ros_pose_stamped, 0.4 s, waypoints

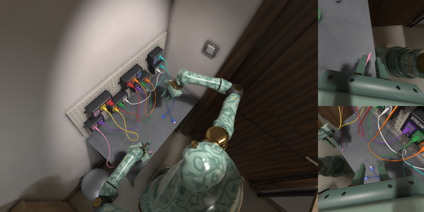R 427 -370 1065, 25 44 -86, 87 -50 0, 34. L 316 -79 875, -20 -46 -86, -93 38 1, 26. Base. Camera 198 195 2103, 19 -42 -89, -80 -58 11
right_pose: {position: {x: 0.4266, y: -0.3702, z: 1.0648}, orientation: {x: -0.834, y: -0.485, z: -0.226, w: 0.133}}
right_gripper: {position: 0.0338}
left_pose: {position: {x: 0.3156, y: -0.0786, z: 0.8750}, orientation: {x: 0.540, y: -0.800, z: 0.143, w: 0.219}}
left_gripper: {position: 0.0256}
base: {forward: 0.0000, left: 0.0000, turn_left: 0.000}

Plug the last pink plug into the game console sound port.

right_pose: {position: {x: 0.4266, y: -0.3701, z: 1.0648}, orientation: {x: -0.834, y: -0.485, z: -0.226, w: 0.133}}
left_pose: {position: {x: 0.3172, y: -0.0889, z: 0.8133}, orientation: {x: 0.540, y: -0.800, z: 0.143, w: 0.219}}
left_gripper: {position: 0.0216}
base: {forward: 0.0001, left: -0.0001, turn_left: 0.000}
